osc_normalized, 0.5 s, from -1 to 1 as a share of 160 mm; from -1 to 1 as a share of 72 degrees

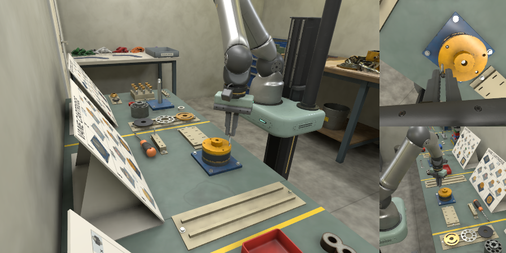R 397 242 118, 0 0 -100, 70 -71 0, 8. Base. Camera 816 794 447, -40 -81 -42, -90 44 2

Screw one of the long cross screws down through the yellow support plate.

[-0.001, 0.000, -0.194, 0.000, 0.001, 0.014, 1.00, 0.000, 0.000, 0.000]
